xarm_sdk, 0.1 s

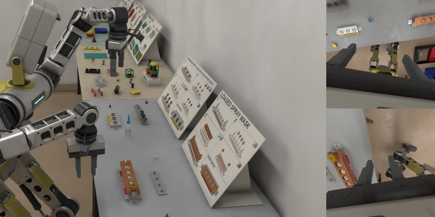R 387 -277 122, 0 0 -100, -88 -48 0, 36. L 378 135 339, 0 0 -100, 0 -100 0, 110. Base. Camera 741 -1332 864, -10 90 -41, 99 15 7
right.set_servo_cartesian([387.4, -276.9, 122.5, -179.9, 0.0, -61.4])
right.set_gripper_position(279)
left.set_servo_cartesian([378.1, 135.3, 339.1, -180.0, -0.1, 0.0])
left.set_gripper_position(850)
base.move(0.0, 0.0, 0.0)

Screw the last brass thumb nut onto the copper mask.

right.set_servo_cartesian([389.1, -276.4, 121.7, -180.1, 0.0, -61.3])
left.set_servo_cartesian([379.7, 136.9, 338.1, -180.0, 0.0, 0.0])
base.move(-14.7, 0.9, -0.9)
